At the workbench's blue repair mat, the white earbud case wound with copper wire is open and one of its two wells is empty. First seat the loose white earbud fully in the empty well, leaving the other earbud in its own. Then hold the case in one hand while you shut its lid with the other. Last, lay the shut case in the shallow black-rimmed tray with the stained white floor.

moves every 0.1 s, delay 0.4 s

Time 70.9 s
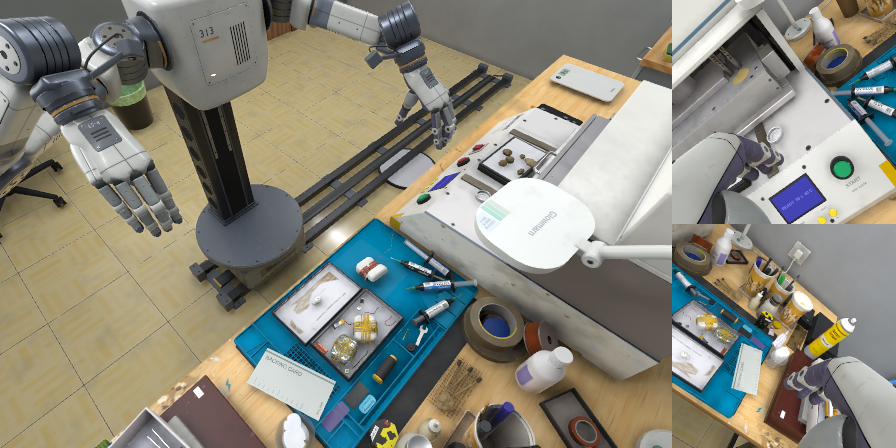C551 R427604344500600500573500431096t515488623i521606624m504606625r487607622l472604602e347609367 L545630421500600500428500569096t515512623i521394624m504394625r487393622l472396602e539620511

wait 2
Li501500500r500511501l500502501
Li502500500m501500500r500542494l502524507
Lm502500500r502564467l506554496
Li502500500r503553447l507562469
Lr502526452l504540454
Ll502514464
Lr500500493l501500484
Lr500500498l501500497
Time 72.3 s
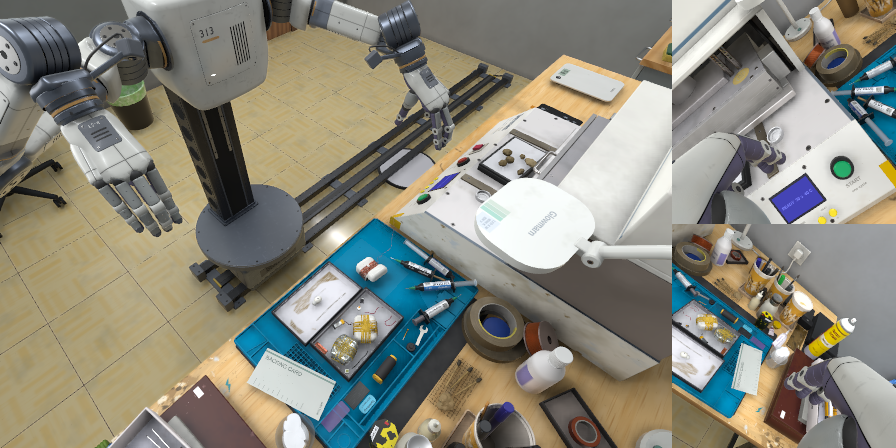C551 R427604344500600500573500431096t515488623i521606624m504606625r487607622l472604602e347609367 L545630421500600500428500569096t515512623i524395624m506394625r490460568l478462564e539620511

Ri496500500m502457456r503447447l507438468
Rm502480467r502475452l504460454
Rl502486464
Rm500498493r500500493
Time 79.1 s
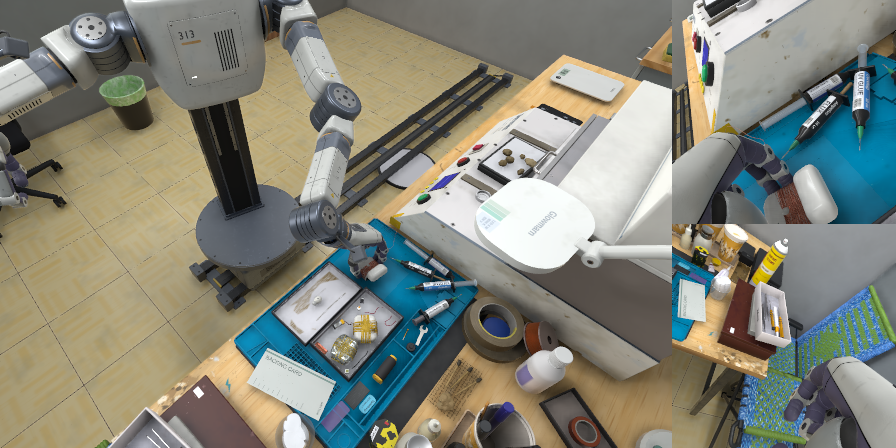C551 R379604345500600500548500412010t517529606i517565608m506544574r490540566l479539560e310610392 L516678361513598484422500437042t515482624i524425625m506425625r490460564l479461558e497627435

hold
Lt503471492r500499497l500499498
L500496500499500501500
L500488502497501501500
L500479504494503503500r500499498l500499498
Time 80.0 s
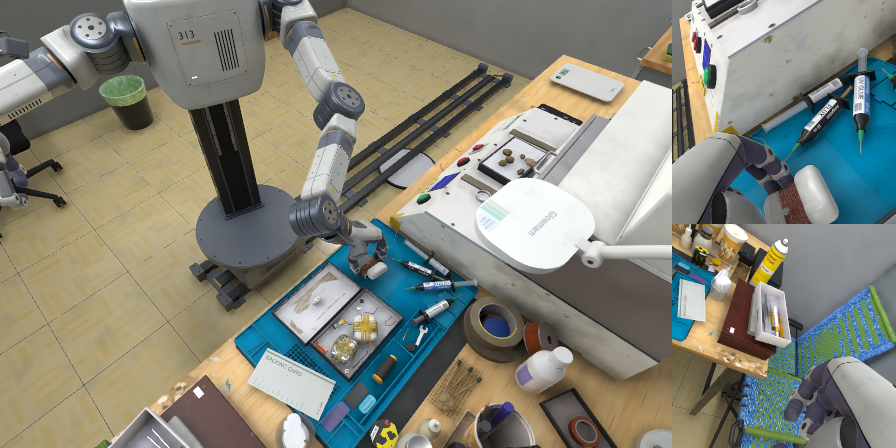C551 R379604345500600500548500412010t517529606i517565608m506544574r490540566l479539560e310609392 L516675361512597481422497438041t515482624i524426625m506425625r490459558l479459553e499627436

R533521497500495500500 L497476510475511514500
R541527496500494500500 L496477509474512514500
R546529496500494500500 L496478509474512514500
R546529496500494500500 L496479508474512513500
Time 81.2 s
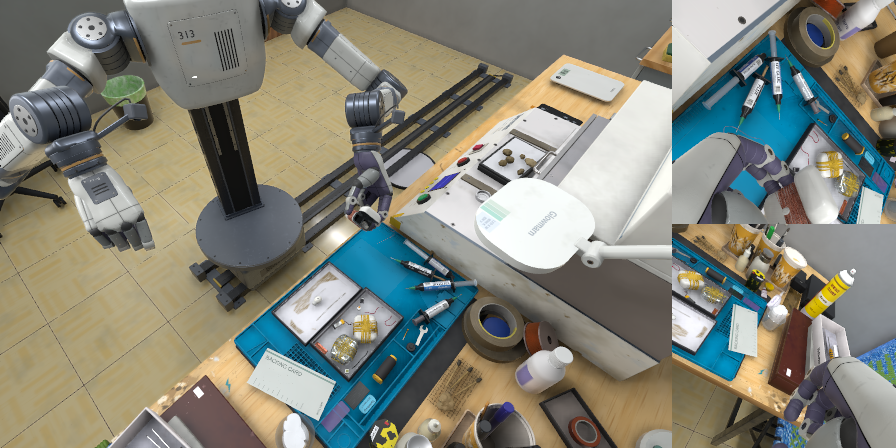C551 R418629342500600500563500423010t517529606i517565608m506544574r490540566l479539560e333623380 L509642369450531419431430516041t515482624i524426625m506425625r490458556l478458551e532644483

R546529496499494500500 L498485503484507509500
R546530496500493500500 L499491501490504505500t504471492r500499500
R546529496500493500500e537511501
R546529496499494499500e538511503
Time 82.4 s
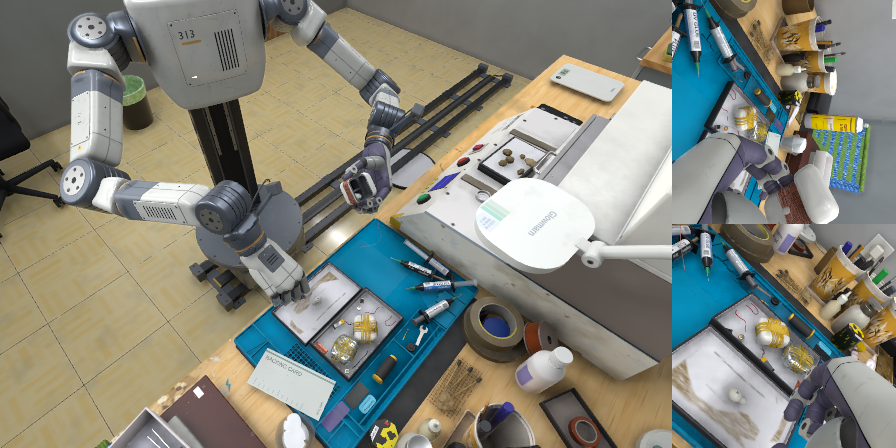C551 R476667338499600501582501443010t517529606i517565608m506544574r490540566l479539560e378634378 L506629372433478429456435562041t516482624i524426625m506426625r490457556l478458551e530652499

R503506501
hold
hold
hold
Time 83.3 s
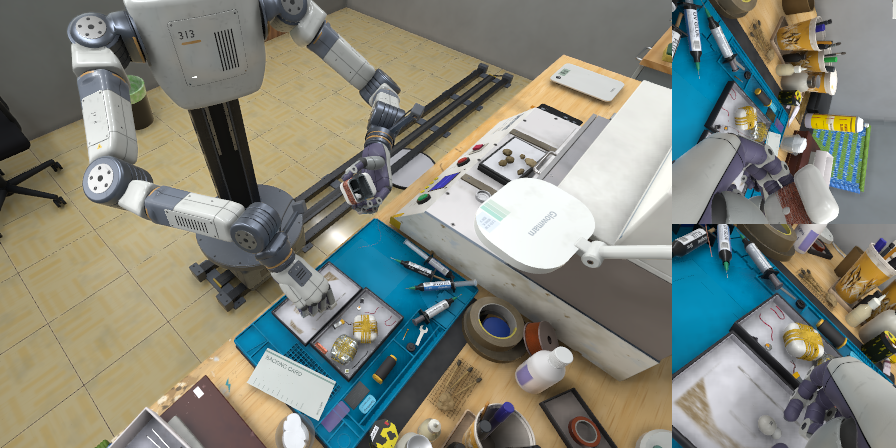C551 R485679339500600500583500444010t517529606i517565608m506544574r490540566l479539560e388634381 L506629372433478429456435562041t516482624i524426625m506426625r490457556l478458551e530652499

hold
R500501500t500505500i500495500
hold
Ri501495500
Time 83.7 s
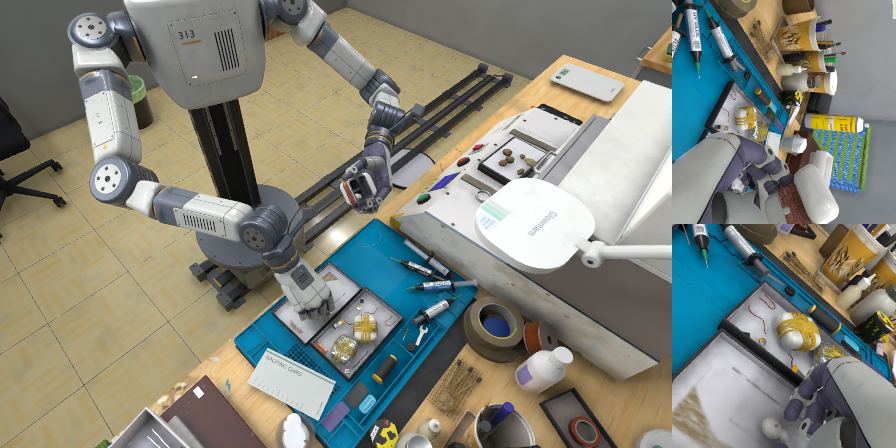C551 R486682338500600500574500433010t517529606i517565608m506544574r490540566l479539560e390636382 L506629372433478429456435562041t516482624i524426625m506426625r490457556l478458551e530652499

Ri500495500
Rt500501500i500495500
Rt500497500i500495500
Rt500496500i501495500
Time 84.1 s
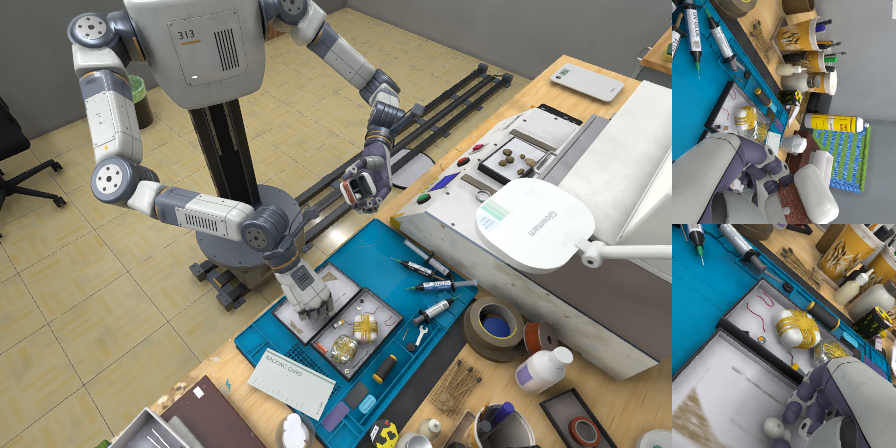C551 R486683338500600500573500431004t517533606i518561608m506543574r490540566l479539560e390636383 L506629372433478429456435562041t516482624i524426625m506426625r490457556l478458551e530652499

Ri501495500
Ri501495500
Rt500503499i500499499l500500499
R500502500t501506498i500498498m500500497r500500497l500500497
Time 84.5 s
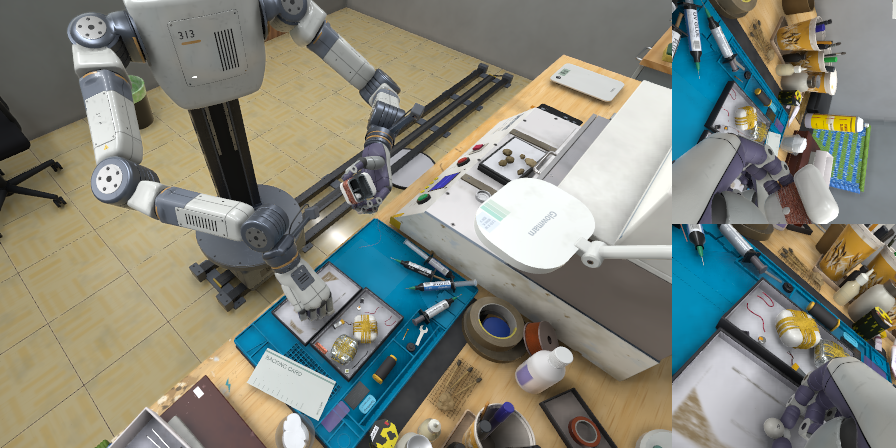C551 R486683338500600500573500431002t517533606i518557608m506543574r490540566l479539560e390636383 L506629372433478429456435562041t516482624i524426625m506426625r490457556l478458551e530652499

Rt501506498i500498498l501500497
Ri501496498m500500497r500500497
Rm500500497r500500497l501501497 L500500500
R500501499t500503499m500500497
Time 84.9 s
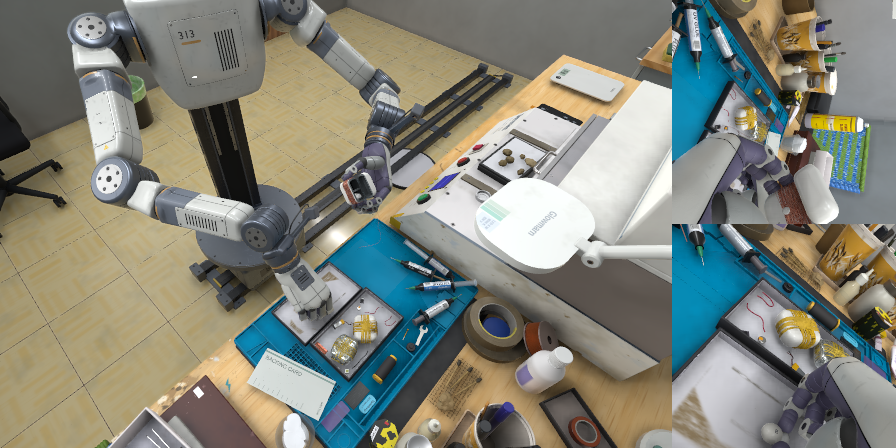C551 R486683338500600500573500431002t517532606i519553608m506544574r490540566l479539560e390636383 L506629372433478429456435562041t516482624i524426625m506426625r490457556l478458551e530652499

Rm500500497r500500497
R500501500m500500497r500500497l500500498
hold
Rt500503498m500500497r500501497l500500498
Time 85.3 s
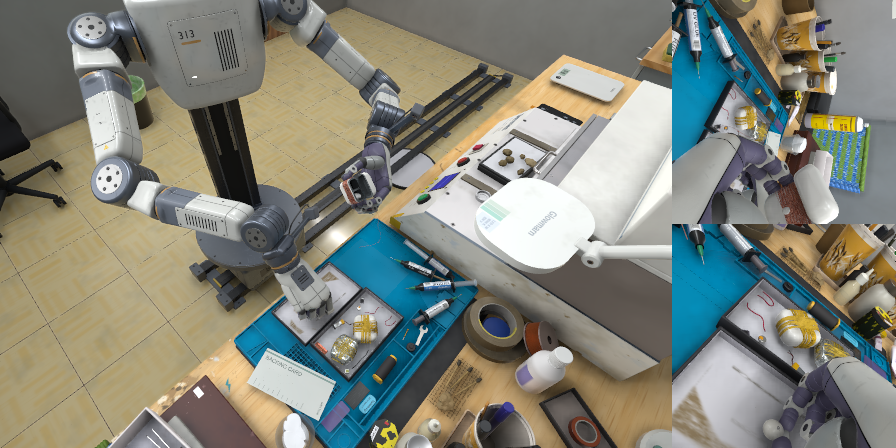C551 R486683338500600500573500431000t518534606i520554607m506544570r490540562l479540556e390636383 L506629372433478429456435562041t516482624i524426625m506426625r490457556l478458551e530652499

R500499500 Lt501472493i499515497
R500495500m500500497r500501498l500501498
R500490500e497491495
R500485500499498499500e493487492
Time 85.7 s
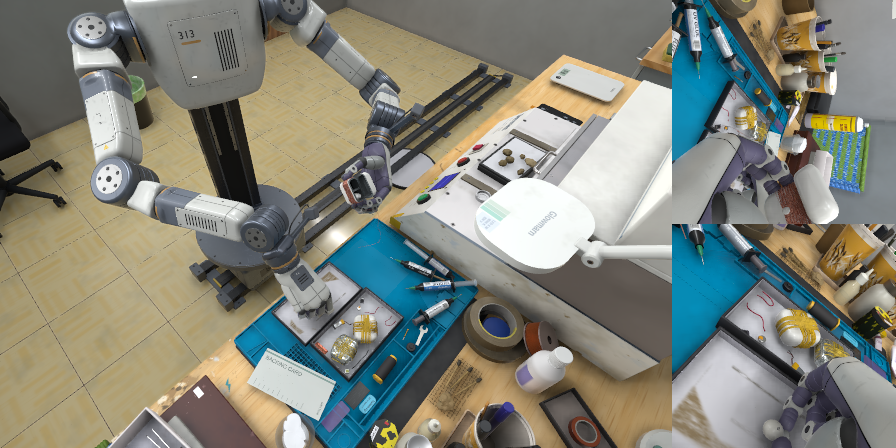C551 R486683338500600500573500431000t518534606i520554607m506544567r490540559l479540553e390636383 L506629373433478429456435562041t516482624i524426625m506426625r490457556l478458551e530652499

R499482501498496497500m500501499r499501499l500501499e489489492
R497478503495492494500e479495493
R494474506492487491500e470501494
R494468508489483487500
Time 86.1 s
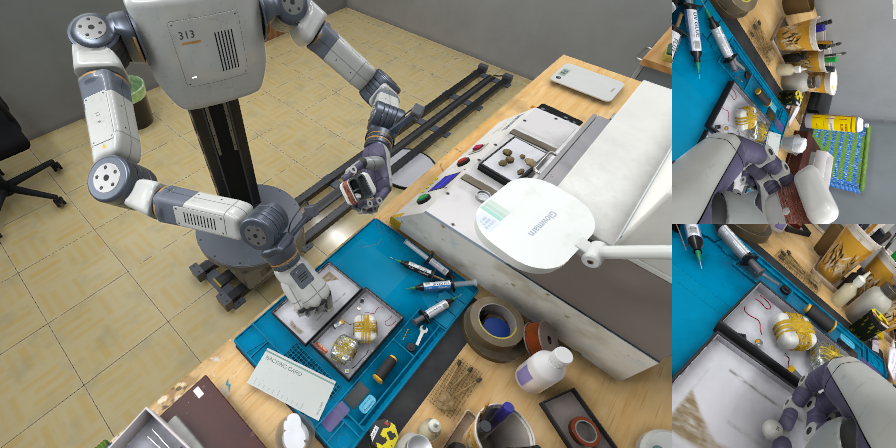C551 R486680338500600500573500432000t518535606i520554608m506544564r490541557l478541551e390635382 L506629372433478429456435562041t515482624i524426625m506425625r490457556l478458551e530652499

R495463510487480485500e461496493
R500459514486479484500e463481489
R504457517487478484500e469468487
R508458519488479485500e477462488 Lt503471493
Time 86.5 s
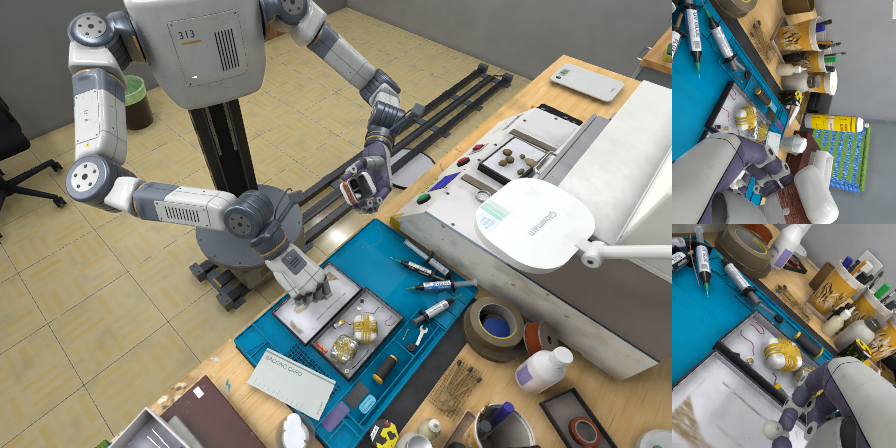C551 R485671340510599492581487443000t518535606i520554608m506545563r490542556l478542551e382632378 L506629372433478429456435562041t515482624i524426625m506425625r490457556l478458551e530652499

R510458519488480485500e485456489
R511461519488480486500e490452491 L500500500
R511463519488481486500e496442493
R510466516489483487500
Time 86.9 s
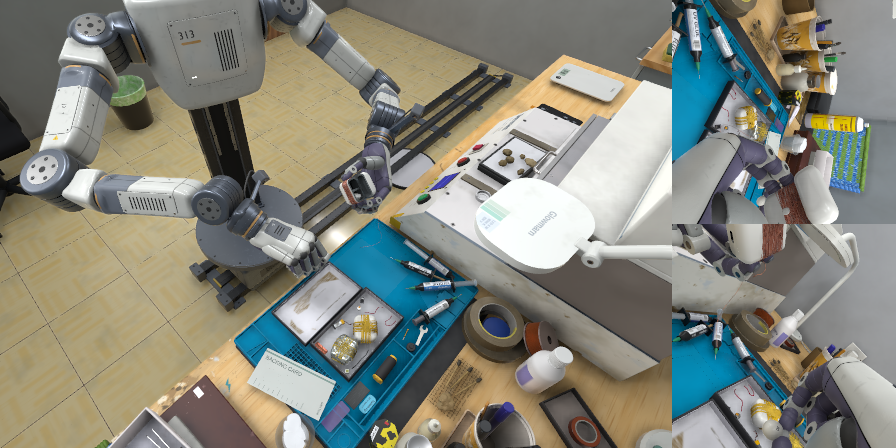C551 R486653345537591480588459474000t518535606i520554608m506545563r490542556l478542551e367626374 L506629372433478429456435562041t515482624i524426625m506425625r490457556l478458551e530652499

R509467514490484488500e513432501
R508468513491485488500e511452504
R510468517490482487500e512476503
R513467517488480486500e515488502 Lt504471492
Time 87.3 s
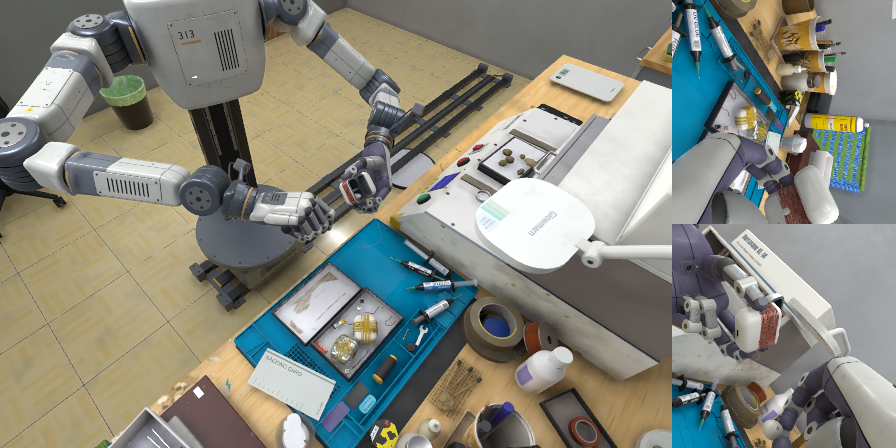C551 R492637353560577478580440507000t518535606i520554608m506545563r490542556l478542551e363606370 L506629372433478429456435562041t515482624i524426625m506425625r490457556l478458551e530652499

R515473516486478485500
R516480514486478485500
R518491511487478484500
R519499508487478484500
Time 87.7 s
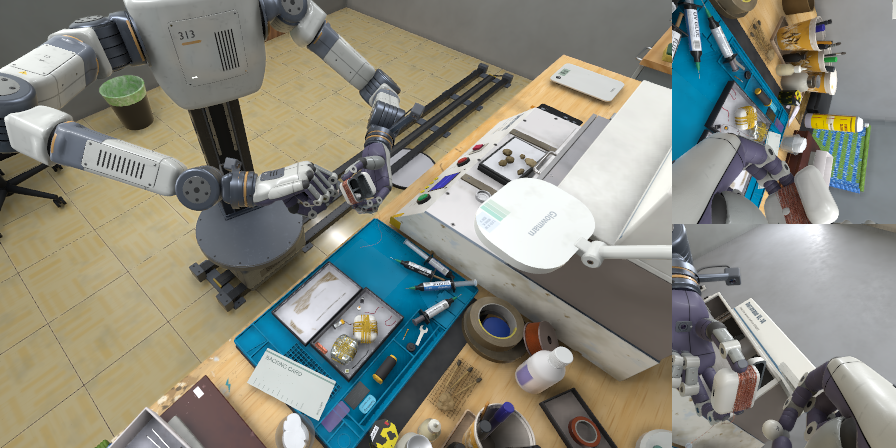C551 R496622360577562485563430534000t518535606i520554608m506545563r490542556l478542551e367586371 L506628372433478429456435562041t515482624i524426625m506425625r490457556l478458551e530653499

R518506505487479484500
R517508504487480485500
R514508504490485488500
R510505503493490492500
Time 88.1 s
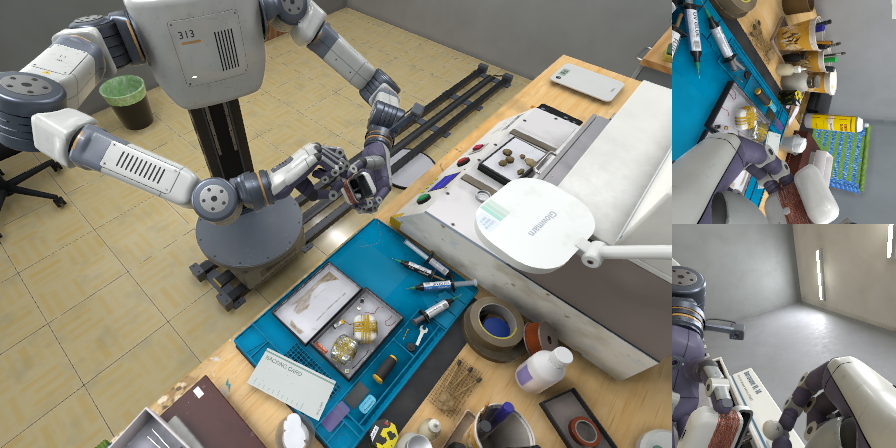C551 R504615366591541501532429563000t518535606i520554608m506545563r490542556l478542551e378586372 L506629373433478429456435562041t516482624i524426626m506425625r490457556l478458551e530652499

R504502501497495496500
hold
hold
hold
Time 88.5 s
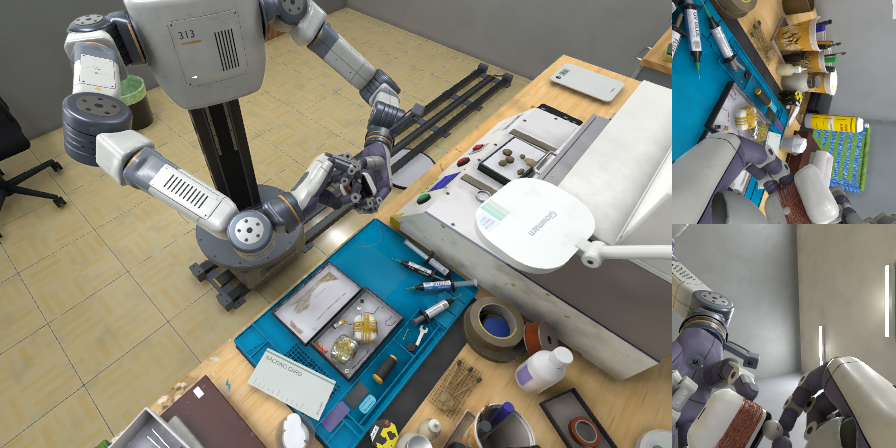C551 R510617368595525519501437578000t518535606i520554608m506545563r490542556l478542551e397597376 L506629372433478429456435562041t516482624i524426626m506425625r490457556l478458551e530652499

hold
R498502502
R497504503
R496505504
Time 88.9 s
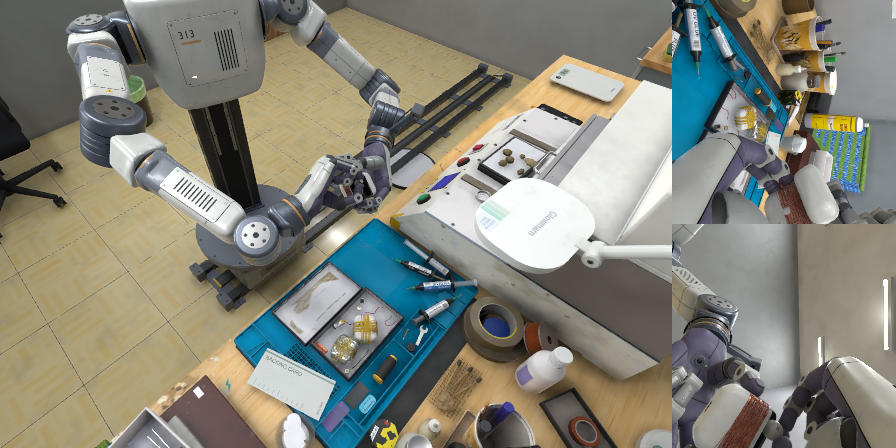C551 R511617368595523521497438579000t518535606i520554608m506545563r490542556l478542551e402600378 L506629372433478429456435562041t516482624i524426626m506425625r490457556l478458551e530652499

R497505504
R498505503
R498504502t500502499i500497499r500501500
R498503502t500501500i500499500
Rt500499500i500501500r500499500
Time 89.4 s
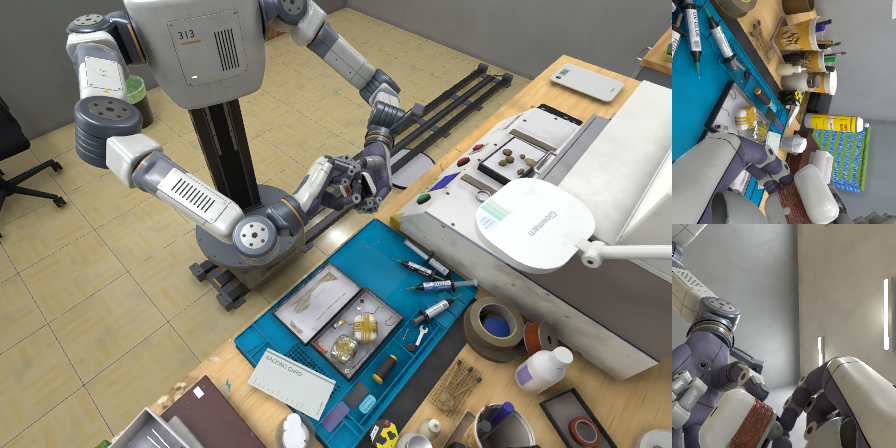C551 R510619369595523521498438579000t518535606i520554608m506545563r490542556l478542551e400600377 L506629372433478429456435562041t516482624i524426626m506425625r490457556l478458551e530652499

Rt500497500i500503499r500499500
Rt500496501i500503499
hold
Rt500498499
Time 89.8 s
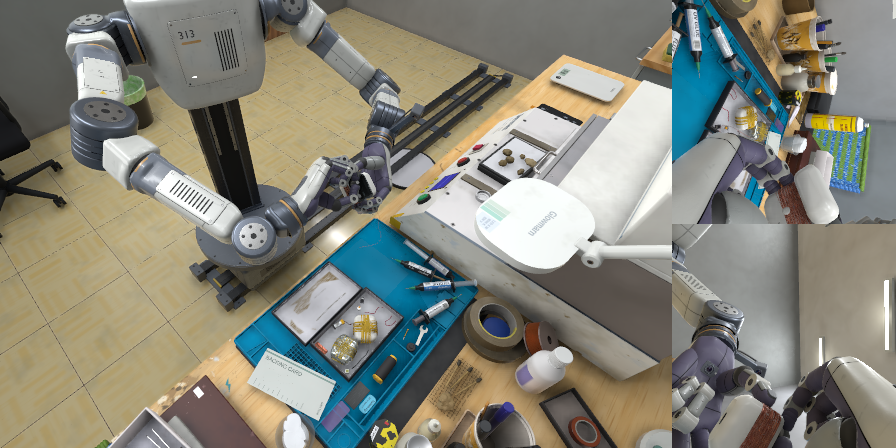C551 R509620370595523521498438579000t517534606i519554608m506545563r490543556l478542551e398600377 L506629372433478429456435562041t516482624i524426626m506425625r490457556l478458551e530652499

Ri500501500
hold
R502497498 Lm499513497
R503495497
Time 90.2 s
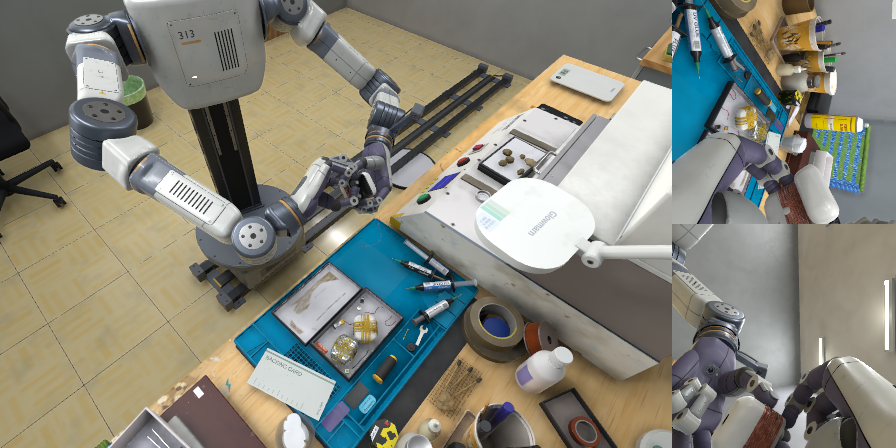C551 R509620370595523521498438579006t517530607i519558608m506545563r490542556l478542551e398600377 L506629372433478429456435562041t516482624i524426626m506425625r490457556l478458551e530652499

R505494496t501502501i500502500m500499503r500499502l500499502
R505495496t500503501i499503500m500499507r500499504l500499503
R504497497m500498507l501498506
Rm500500506r500499506l501499504
Rm500500505
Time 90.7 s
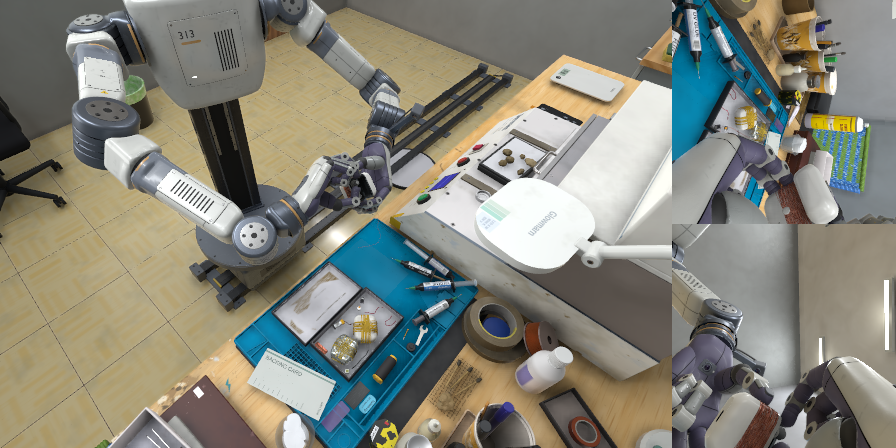C551 R510619370595523521497438579007t517530605i519558608m506545563r490542556l478542551e399600377 L506629372433478429456435562041t516482624i524426626m506425625r490457556l478458551e530652499

Rt500505500i500495500m500501504r500500505l501499504
hold
hold
Ri500495500l500500501
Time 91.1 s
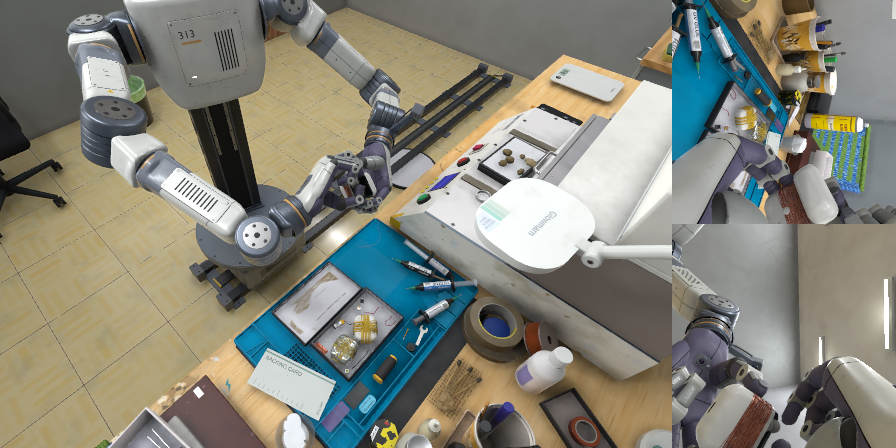C551 R511618369595523521497438579005t517533607i518561608m506543571r490540562l478540556e402600378 L506629372433478429456435562041t516482624i524426626m506425625r490457556l478458551e530652499

Ri500495500
Rt500501500
Rt500502500i500496500
Rt500504500i500498500
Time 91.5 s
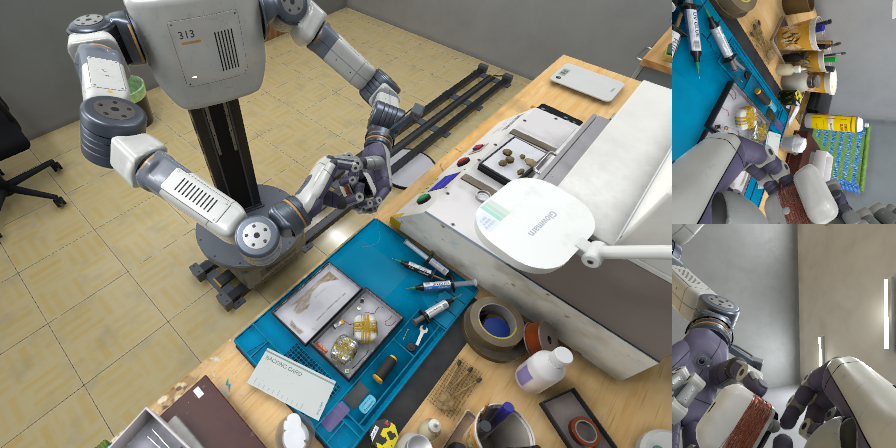C551 R511618369595523521498438579000t517537607i518557608m506544574r490540566l479539560e402600378 L506629372433478429456435562041t516482624i524426626m506425625r490457556l478458551e530652499

Rt500504500
R499502502t500501499i500498499
R498504503t501502498i501496498m500500499r500500499l500500498
R497505503m500500497r500500497
R497505503t501503498i501496498l501500497
R497505504m500500497r500500497
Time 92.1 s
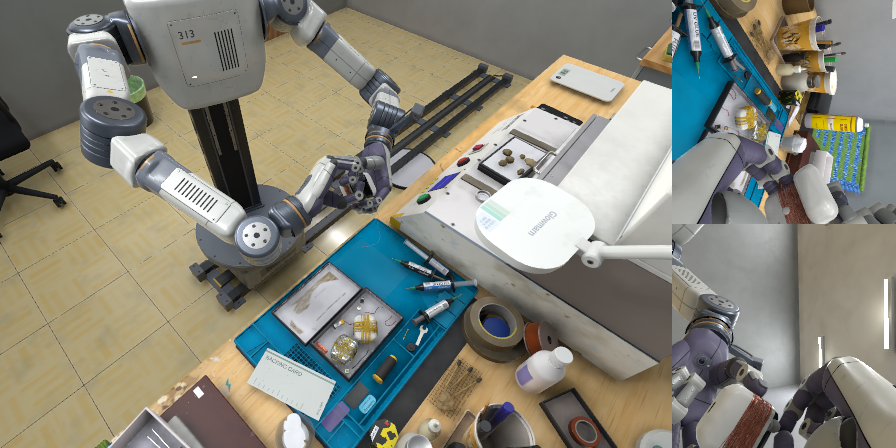C551 R511618369595523521498438579000t517540607i519552609m506544574r490540566l479539560e402600378 L506629372433478429456435562041t516482624i524426626m506425625r490457556l478458551e530652499

R498505504m500500497r500500497l501501498
R498504502m500500497r500501498
R498503501t501502499l500501499
R499502501r500501499
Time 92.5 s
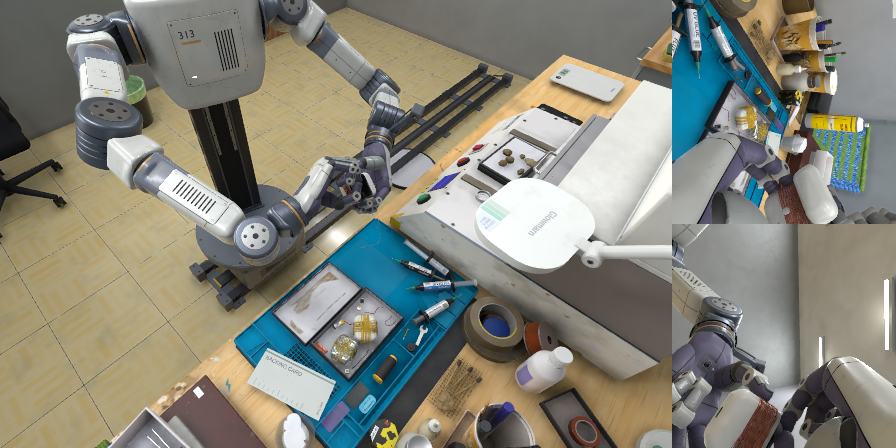C551 R510620370595523521498438579000t517540606i520551608m506544572r490540564l479539558e400600377 L506629372432478429456435562041t515482624i524426626m506425625r490457556l478458551e530652499

Rt501503499l500500499
Rm500500499
Rt501504498i500496497m500500498r500501498l500500498
Rl500501498
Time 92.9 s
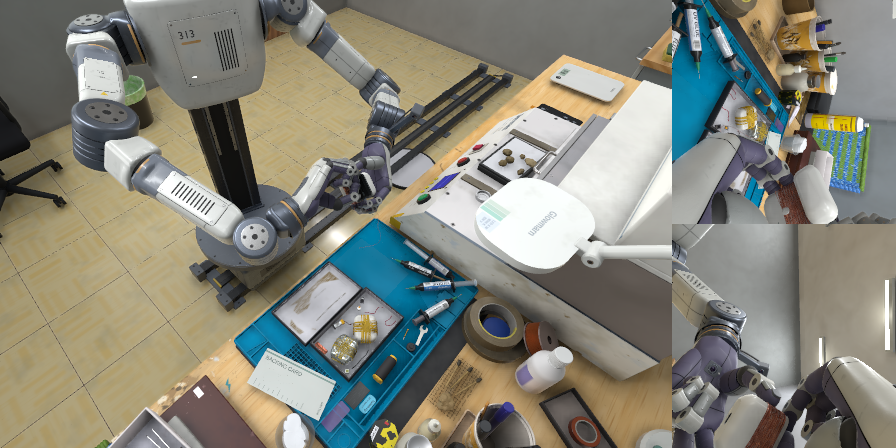C551 R509621371595523521498438579000t517540606i520551608m506544568r490541561l479540556e398601377 L506629373432478429456435562041t515482624i524426626m506425625r490457556l478458551e530652499

R500499500t501505497i501495497m500500497r500501497
R501496498l500501498 L500499500500501500500
R503494496m500501498r500501498 L500499500501501499500
R503492494499499500500m500501498r500501498 L500500500502502498500
R503491493t501504498i501496498 L500499500504505495500
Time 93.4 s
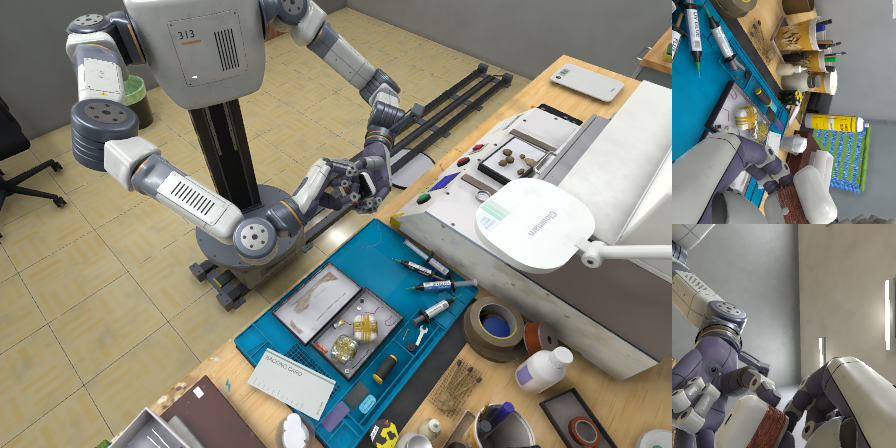C551 R509621371595523521498438579000t517540606i519551608m506544566r490542559l478541553e398601377 L506629373432478429456435562041t514481624i524426626m506425626r490457556l478458551e530652500

R502492493t501505498 L501498500507510491500
R501494494500499501500 L501497499510515486500
R499495493499499502500l500501499 L501496499513519481500
R497496493499499502500i500496497 L500494499515522478500
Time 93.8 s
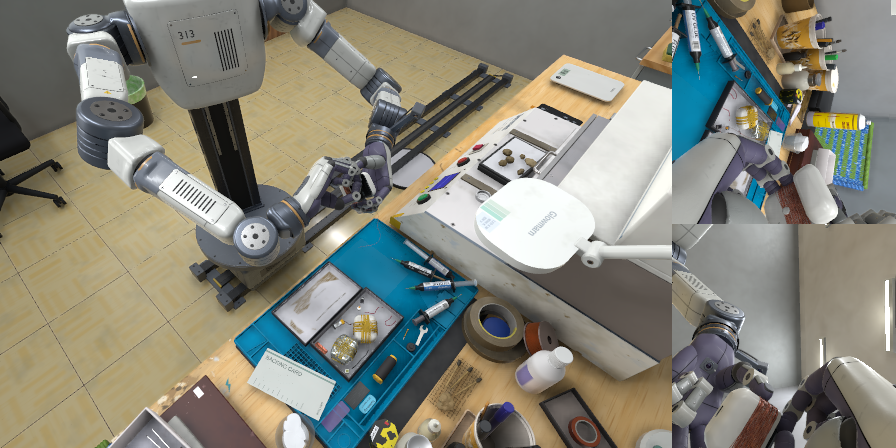C551 R510619369595524522497439579000t517540606i519550608m507545564r490543557l478541552e400600378 L506629373430481431456435562041t516482624i524426626m506425626r490457556l478458551e531651499

R495498494499499501500 L499494499516523478500
R494500496499499501500t501503498i500498498 L498495498516523478500
R494501497499499501500t501502499i501499499m500500502r500499501l501499502 L498495498516523477500
R494501498499498501500m500499503r500499503 L497496498515522478500
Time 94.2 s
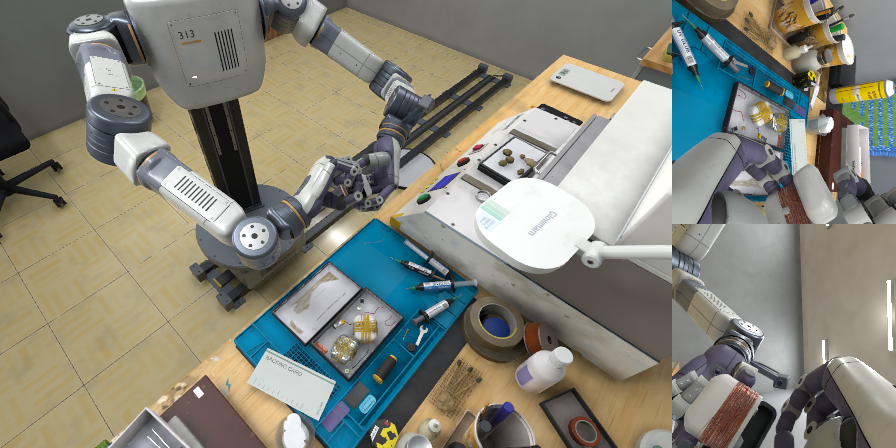C551 R510616366594526523497440580000t517540606i520550608m507545563r490543556l478542551e404600379 L506628373415508447456435562041t516482624i524426626m506425626r490457556l478458551e536642493

R494502500t500501499m500499504l501498503 L497496498514520481500
R495503501499499501500i500498499r500499503 L497497499512517484500
R495502501m500500502l500499502 L497497499510515485500
R497502502500499501500 L497499499508512487500
